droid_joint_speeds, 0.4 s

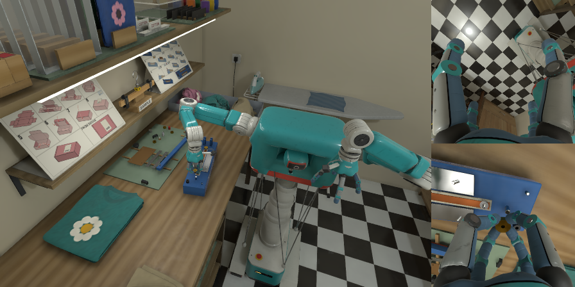R joints -25 93 36 131 -81 93 -120, 272 -449 940, 1 1 -100, 91 -42 0, 16, tips 0 -14 123, 14 0 123, 0 15 122, -15 0 123. L joints 106 47 -52 94 -66 115 -11, 399 131 1164, 1 0 -100, 0 -100 0, 126, tips 0 73 123, 73 0 123, 0 -73 123, -73 0 123. Torso joints 384. Base. Camera 1131 -83 1773, -78 -24 -58, -32 95 4

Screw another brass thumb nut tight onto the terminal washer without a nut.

[0.02, 0.06, -0.06, -0.04, 0.01, -0.05, -0.01, 0.99, 0.000, 0.000, 0.000, 0.000, 0.000, 0.000, 0.000, 0.000, 0.000, 0.000, 0.000, 0.000, -0.01, -0.01, -0.01, -0.05, -0.02, 0.00, -0.04, 0.00, 0.000, 0.000, 0.000, 0.000, 0.000, 0.000, 0.000, 0.000, 0.000, 0.000, 0.000, 0.000, 0.000, -0.082, 0.000, 0.003]
